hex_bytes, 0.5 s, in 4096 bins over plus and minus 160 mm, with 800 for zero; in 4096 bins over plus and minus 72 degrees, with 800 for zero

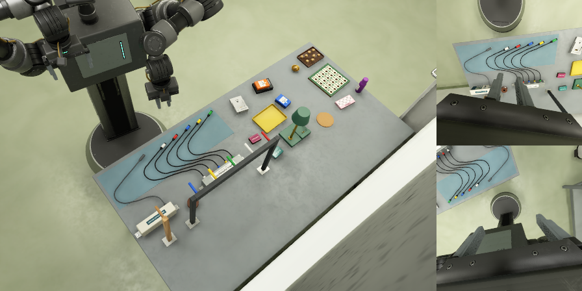R -424 954 787, 0 100 0, -88 0 -48, 110. L -128 1108 770, 0 100 0, 94 0 33, 27. Camera 1477, 6 88 47, 100 -7 0

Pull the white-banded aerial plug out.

8008008008008008000005D592FB227FD801185C14
